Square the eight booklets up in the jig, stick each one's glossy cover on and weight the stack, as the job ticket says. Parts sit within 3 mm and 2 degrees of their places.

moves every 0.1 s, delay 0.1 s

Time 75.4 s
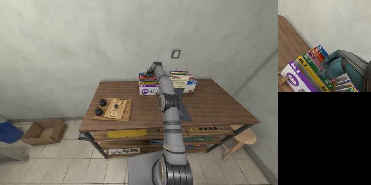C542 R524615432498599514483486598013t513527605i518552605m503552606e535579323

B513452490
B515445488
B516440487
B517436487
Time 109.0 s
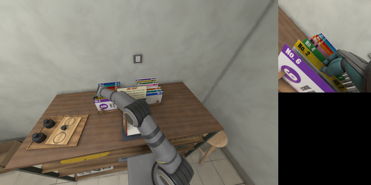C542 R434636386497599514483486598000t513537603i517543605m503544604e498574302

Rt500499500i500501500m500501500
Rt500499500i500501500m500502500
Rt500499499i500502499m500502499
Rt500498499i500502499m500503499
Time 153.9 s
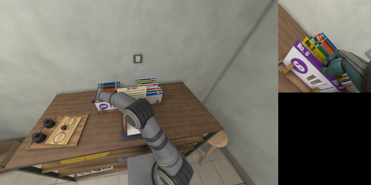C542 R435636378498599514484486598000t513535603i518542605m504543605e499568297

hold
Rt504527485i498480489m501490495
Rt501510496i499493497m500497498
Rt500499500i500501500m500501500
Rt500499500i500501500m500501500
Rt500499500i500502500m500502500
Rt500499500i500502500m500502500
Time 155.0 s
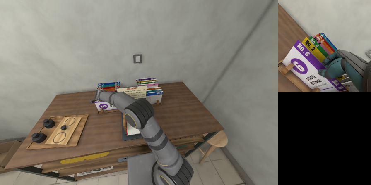C542 R435636378498599514484486598010t512528604i518550605m503550605e499569297

R501498500
R501489500
R501478500
R501466501t500500501
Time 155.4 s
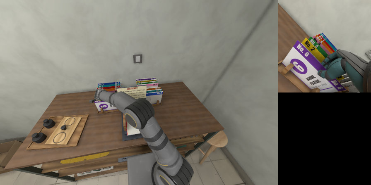C542 R435634378498599514484486598013t513527604i518552605m503551605e499568297

R502460502
R505460506501500500500
R510463512503500501500
R518471523505500501500
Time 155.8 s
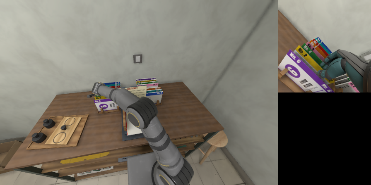C542 R436622379498599514484485598013t512526605i518552605m503551605e502566296

R526478536508500502500
R537486552511500502500
R545492563513500502500
R548497566514500502500
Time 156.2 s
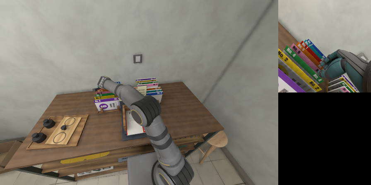C542 R444616391496597523484477596013t513527605i518552605m503551605e505565298

R546499563513500502500
R538500551511500502500
R528500538509500502500
R518500523
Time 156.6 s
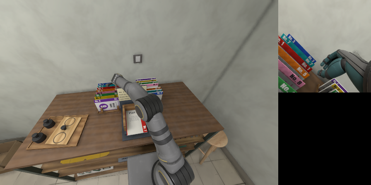C542 R457615410494593536485464592013t513527605i518552605m503551605e508568304

R509499512
hold
hold
hold
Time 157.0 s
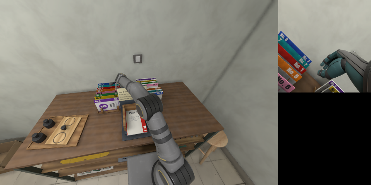C542 R460615414493592539485460591013t513527605i518552605m503551605e509570306

hold
B500504500
B501516500
B502532500
B502545500
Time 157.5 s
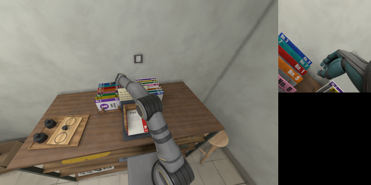C542 R458615414493592539485460591013t513527605i518552605m503551605e507570306

B502552499
B502552499
B502544500
B502530500
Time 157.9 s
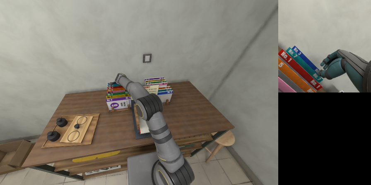C542 R458615417494592539485460591013t513527605i518552605m503551605e510570308

B501514500
R505499501
hold
hold
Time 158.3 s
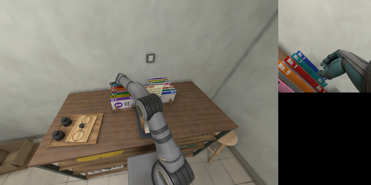C542 R464615415493592539485460590013t513527605i518552605m503551605e513570307

hold
hold
hold
R500506506497500500500
R499514512495500499500
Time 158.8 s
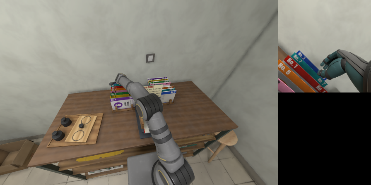C541 R461612420494592539486460591013t513527605i518552605m503551605e509567311

R499524519492500499500
R499530522491500499500
R500531518493500499500
R501529511
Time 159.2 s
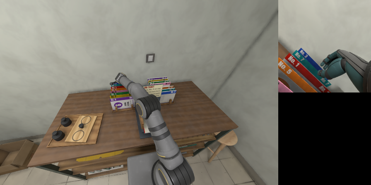C541 R461618424495594533486467593013t513527605i518552605m503551605e509575317

R501526505
R501524501499500500500
R501522500
R501520500
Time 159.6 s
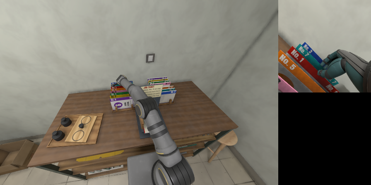C541 R461627427495595529485470594013t513527605i518552605m503551605e508582321

R501514500
hold
hold
hold
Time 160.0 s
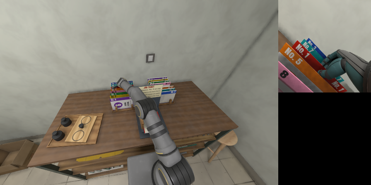C541 R461633427495596529485471595013t513527605i518552605m503551605e508583321

hold
Rt500504500i500497500m500498500
Rt500506500i500495500m500495500
Rt500506500i500495500
Rt500506500i500495500m500495500
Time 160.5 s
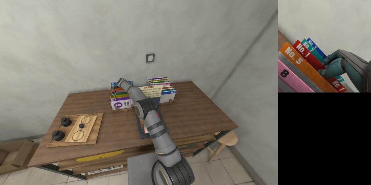C541 R461633427496596529485471595008t513529605i518550605m503550605e508583321

Rt500506500i500495500m500495500
Ri500495500m500495500
Rt502516493i499491495m501496497
Rt504530483i498482490m501491494
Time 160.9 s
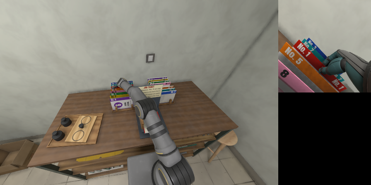C541 R461633427496596529485471595000t512534606i518545606m503545606e508583321

R501498500t507539472i498476484m501488491
R501489500503500501500t506536475m501487492
R501478500507500501500t506536475i497475484m501486492
R501463499511500502500
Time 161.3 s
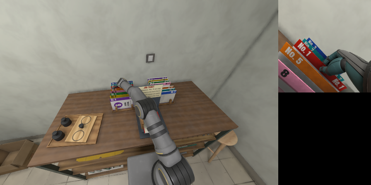C541 R461633427496596529485471594000t513538604i518544605m504545605e508583321

R501451497512500502500
R501441493509501502500
R499434487504502501500
R498428477499505500500
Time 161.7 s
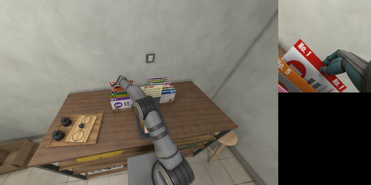C541 R461619426494592540486460590000t512538604i518544605m502545605e507575316

R496426467495507499500
R495432458492509499500
R495444452490511499500
R496460449488513500500
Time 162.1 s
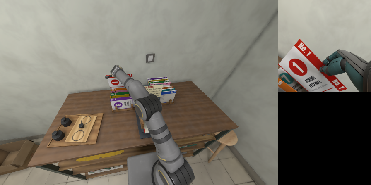C541 R459597418497593538492462592000t512537604i518544605m502545605e508567310

R497475448485514500500
R500490446482517501500
R504501445478519502500
R509508448476520503500
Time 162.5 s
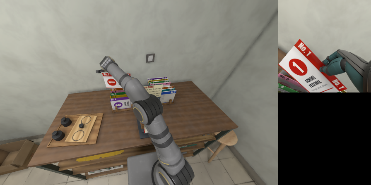C541 R458587401501597524506476597000t512537604i518544605m502545605e507563304

R514513452475521504500
R519516459475521506500t506535476m502485491
R523518464475521507500
R527520468475521509500
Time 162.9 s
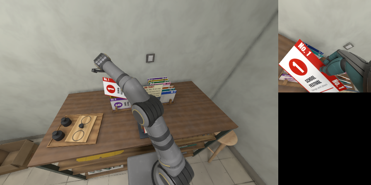C541 R461590384498600499528502596000t512537604i518544605m503545605e507561301

R530521471475521510500
R532523473476521512500
R533524474477521513500
R534526474478521515500
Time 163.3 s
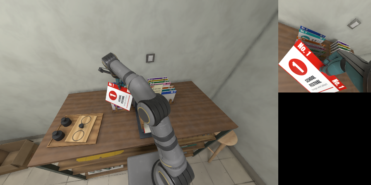C541 R469597374484595474547530583000t513537604i518544605m504545605e512558300

R535528474479521516500
R535529475480521517500
R536529476481521518500
R536529476482521519500
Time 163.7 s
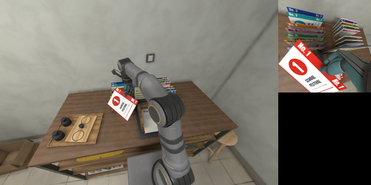C541 R479605365461583460556556561000t513537604i518544605m504545605e521553296

R536530476483521520500
R536530477484521521500
R536530478486521521500
R537530480487521522500
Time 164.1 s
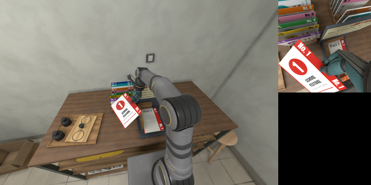C541 R489614357435563458552577536000t513537604i518544605m504545605e528549291

R537530481489521523500
R536530482490521524500
R535530484492520524500
R532527486494519522500
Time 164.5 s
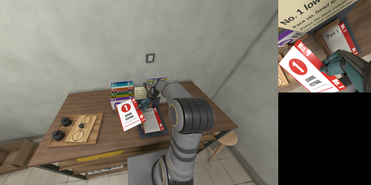C541 R500623351413539468536592514000t513537604i518544605m504545605e533548288

R529524488495517519500
R523519491496514515500
R517515493498510511500
R510509496499506507500
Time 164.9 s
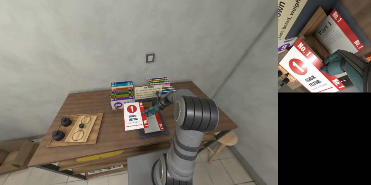C541 R508631347403517485516599503000t513537604i518544605m504545605e537549290

hold
hold
hold
hold
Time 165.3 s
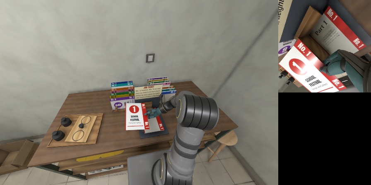C541 R511633346401510490510599502000t513537604i518544605m504545605e538550292

B500496500
B500485500
B500470500
B500456500
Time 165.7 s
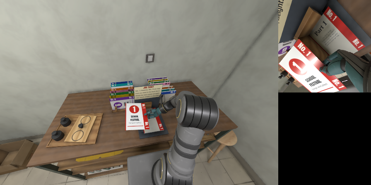C542 R511634340401511489511599502000t513537604i518544605m504545605e539551286

B500447500
B500444500
B500447500
B500454499
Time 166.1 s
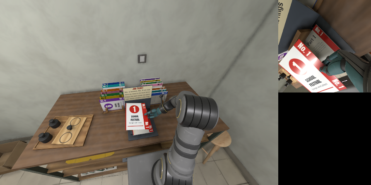C542 R515635341401510490510599501000t513537604i518544605m504545605e542552286

B500467499
B500482500
hold
Rt507535476m500484490
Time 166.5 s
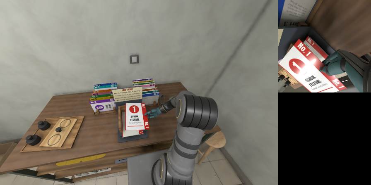C542 R513633345401510488510599502000t513537604i518544605m504545605e541550291

hold
hold
R501501500
R500509497500499499500
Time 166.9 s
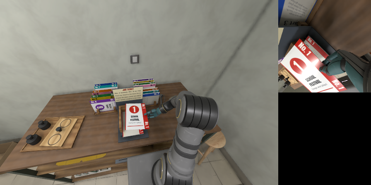C542 R511635344401511489510599502000t513537604i518544605m504544605e538552289

R500519494500498498500
R500532493500498496500
R500542495500499495500
R498545502501499495500
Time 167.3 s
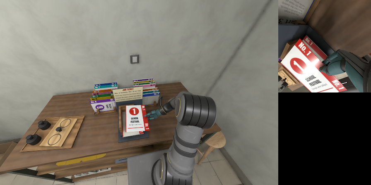C542 R510640342402512488512599502000t514537604i518544605m504544605e538553292

R496542509501500496500
R493535516501500495500
R491529520501500493500
R492524518501500493500
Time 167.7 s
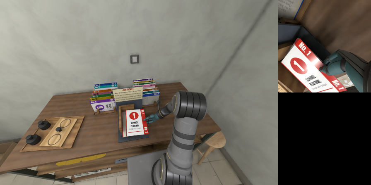C542 R509653344402517487517599503000t514537604i518544605m504544605e539558300

R493520514501500494500
R496514509
hold
hold
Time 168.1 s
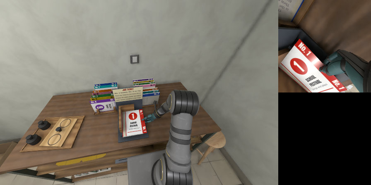C542 R507661349404523487523597503000t514537604i518544605m504544605e538561305

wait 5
R499500500
hold
hold
hold
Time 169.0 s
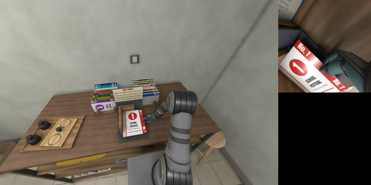C542 R507661349404524487524597504000t513537604i518544605m504544605e538561306

hold
Rt502519491i498487494m500492496
Rt499500500i500499500m500499500
Rt500499500i501501500m500501500
Rt501499500i503501500m500502500
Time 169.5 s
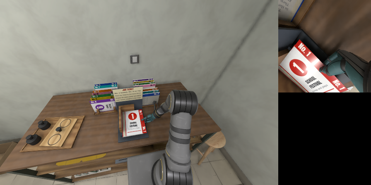C542 R507661349404524487524597504000t512536604i515544605m504545605e538561306

Rt501499499i501502499m500502499
Rt501498500i501502500m500503500
Rt500493500i500507500m500506500
Rt500493500
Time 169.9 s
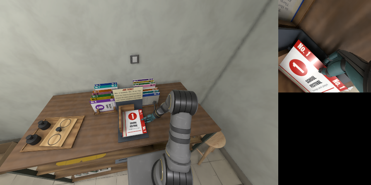C542 R507661349404524487524597504001t513534604i518547605m504547605e538561306

Rm499503500
Ri500501500
R504501501i500499500
R510502502
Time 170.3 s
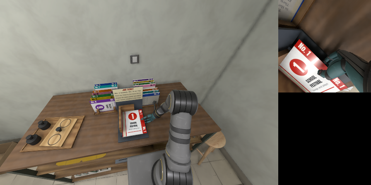C542 R507661349404524487524597504012t513527604i518553605m504551605e538561306

R517502502m500501501
R521501502
R520498500500499498500
R515494495500498495500
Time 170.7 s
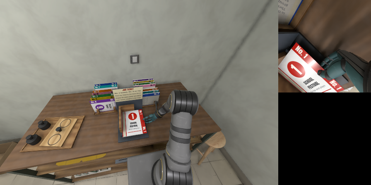C542 R511662350404524487524597504013t513527604i518552605m503552605e539562307

R507492491501498494500
R499493490501498495500
R492495492501498496500
R487497495
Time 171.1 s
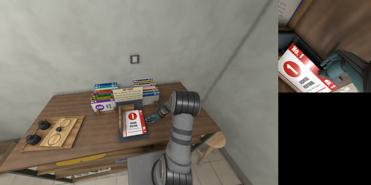C542 R514660348405529486529596505013t513527604i518552605m503552606e539560304

R483498497
R481499498
R482499500
R485500503
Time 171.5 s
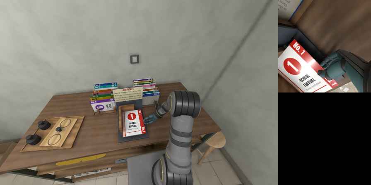C542 R509660346406531485531595506013t513527604i518552605m503552606e537558302

R490500504
hold
hold
hold
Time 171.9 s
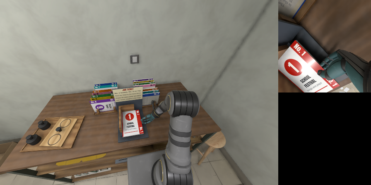C542 R506660347406531484531595506013t513527604i518552605m503552605e535558302

hold
R504498502m500499499
R509495502500500499500
R509487502501500496500
R506479501501500493500
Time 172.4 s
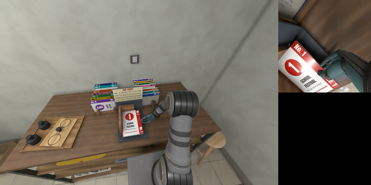C542 R506659348406531484531595506012t513527604i518552605m503552605e535558302

R497476500502500490500m500500501
R489478499502500487500
R479485499502500484500
R469492498503500482500
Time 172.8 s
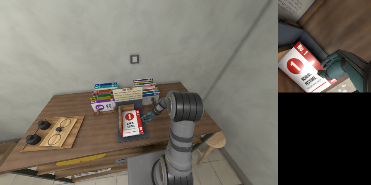C542 R506653348410540485540591507012t513527604i518552605m503552605e533554295

R459498497503500479500
R452500496504500477500
R448500495504500475500
R447500496505500475500
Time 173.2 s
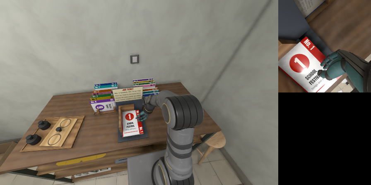C542 R495652347421560486559580509012t513527604i518552605m503552606e527552289

R453501497505500478500
R462503497504501482500
R475508498503501488500
R485514499502501493500
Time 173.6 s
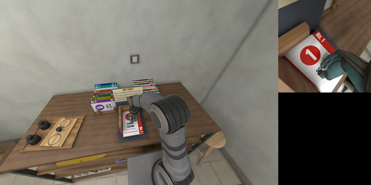C542 R481653346438578489577563513012t513527604i518552605m503552606e519553289

R493518500
R497519500
hold
R500508500m500502500
